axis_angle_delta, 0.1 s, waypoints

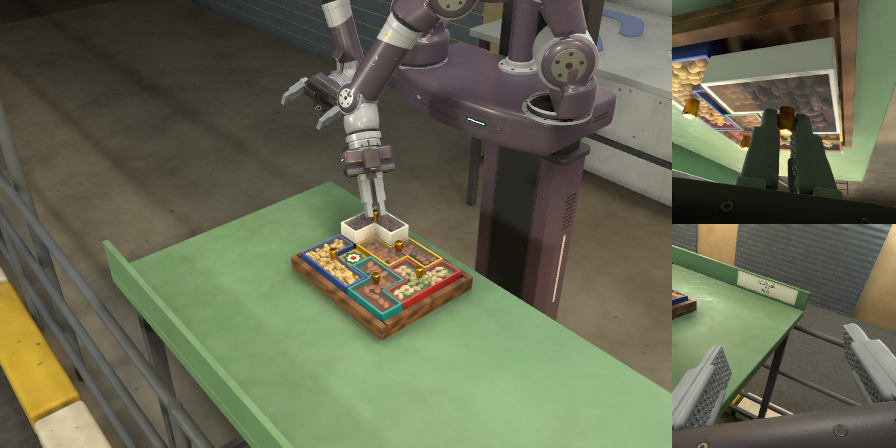R 289 -329 158, 94 32 -7, 32 -85 41, 94. L 386 34 93, 26 53 -80, -90 43 -1, 14. Base. Camera 1138 909 818, -50 -67 -55, -79 62 -3

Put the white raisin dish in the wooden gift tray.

right position: 0.1 0.0 0.0
left position: 0.0 0.0 -0.7; rotation: -0.25 0.68 -0.69 1.0; gripper: 0.0
base: 0.1 0.1 0.0
